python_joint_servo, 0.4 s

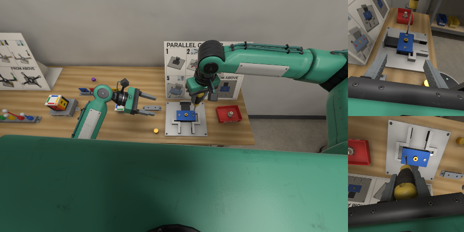R joints 80 33 -89 121 80 -90 66, 447 -76 198, 1 2 -100, -39 92 1, 33. L joints 1 25 -8 117 84 -81 119, 440 124 131, 5 -89 -44, -100 -5 0, 74. Torso joints 707. Base. Head 4 63. Camera 118 4 677, 45 3 -89, 6 -100 0
right.servo_j([1.392, 0.569, -1.548, 2.119, 1.390, -1.570, 1.151])
right.gripper.move(0.033)
left.servo_j([0.009, 0.439, -0.141, 2.050, 1.463, -1.413, 2.084])
left.gripper.move(0.074)
torso.move(0.707)
base.move(0.000, 0.000, 0.000)
head.move(0.062, 1.100)

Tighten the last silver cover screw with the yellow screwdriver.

right.servo_j([1.426, 0.569, -1.585, 2.118, 1.403, -1.544, 0.176])
right.gripper.move(0.000)
head.move(0.060, 1.098)
